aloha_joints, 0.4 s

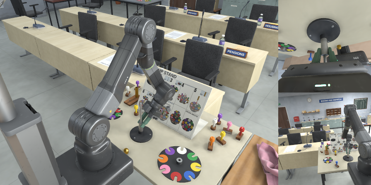R joints -6 55 93 19 70 15, 387 41 80, -60 24 -77, -37 -93 0, 24. Torso joints 524. Base. Camera -223 -562 850, 59 59 -55, 70 -71 -2
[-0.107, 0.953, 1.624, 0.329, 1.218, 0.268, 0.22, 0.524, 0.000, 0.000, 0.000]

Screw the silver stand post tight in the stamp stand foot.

[0.058, 0.908, 1.717, 0.614, 1.080, 0.458, 0.00, 0.524, 0.000, 0.000, 0.000]
